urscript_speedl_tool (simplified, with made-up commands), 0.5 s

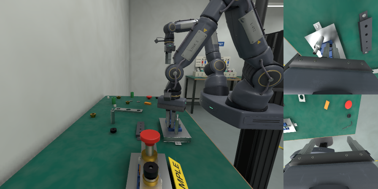R 187 0 995, 0 100 0, 4 0 100, 110. L 128 263 543, 0 100 0, -87 0 49, 9. Base. Camera 314, 0 23 97, 100 -1 0

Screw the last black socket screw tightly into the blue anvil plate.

right: speedl(in_tool([0.000, -0.001, 0.000, 0.00, 0.00, 0.00]), a=5)
right: rq_move(0)
left: speedl(in_tool([0.001, 0.001, 0.000, -0.01, 0.01, 2.05]), a=5)
left: rq_move(255)
set_base([0.000, 0.000, 0.000])
